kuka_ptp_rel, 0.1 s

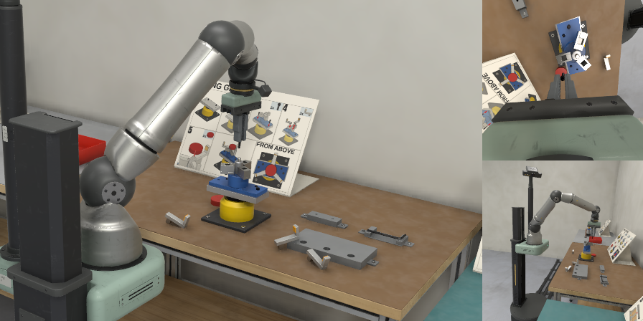R joints 34 39 57 88 -34 71 -53, 590 28 1070, 0 0 -100, -99 16 0, 8. Torso joints 552. Base. Camera -1106 -1050 1691, 80 50 -32, 55 -84 4

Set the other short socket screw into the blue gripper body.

PTP_REL {A1 0.95, A2 -0.14, A3 1.82, A4 2.83, A5 -1.02, A6 -1.30, A7 -3.49}
GRIP(0.0)
